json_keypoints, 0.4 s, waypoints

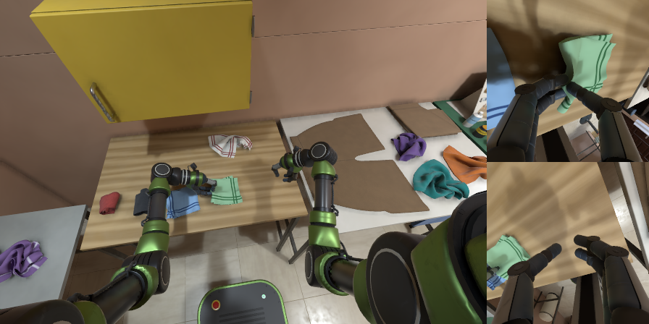R 548 -246 884, 13 16 -98, -41 -89 -20, 19, tips 0 -18 145, 12 17 146, -12 18 147. L 559 63 823, 0 -46 -89, 1 -89 46, 0, tips 0 6 142, 12 -7 145, -12 -7 144. Base. Head -9 54. Camera 106 -11 1654, 57 -9 -82, -15 -99 0
{"right": {"points": [532.6, -265.1, 1002.0, 556.1, -229.2, 888.3, 540.4, -263.5, 880.7], "thumb": [0.0, -18.1, 145.3], "index": [11.5, 17.5, 146.2], "middle": [-11.5, 17.6, 146.6]}, "left": {"points": [558.7, 118.1, 929.8, 558.9, 53.8, 828.0, 558.7, 71.5, 818.8], "thumb": [0.0, 6.2, 141.7], "index": [11.5, -7.2, 144.5], "middle": [-11.5, -7.0, 144.3]}, "base": [0.0, 0.0, 0.000], "head": [-0.152, 0.951]}

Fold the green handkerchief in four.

{"right": {"points": [532.6, -265.3, 1001.9, 556.2, -229.3, 888.2, 540.4, -263.8, 880.6], "thumb": [0.0, -18.5, 146.0], "index": [11.5, 17.1, 146.1], "middle": [-11.5, 17.9, 146.6]}, "left": {"points": [558.0, 139.2, 915.3, 558.5, 70.8, 816.2, 558.3, 88.1, 806.2], "thumb": [0.0, 1.4, 139.7], "index": [11.5, -3.2, 142.8], "middle": [-11.5, -2.3, 142.4]}, "base": [0.0, -0.1, 0.000], "head": [-0.152, 0.949]}
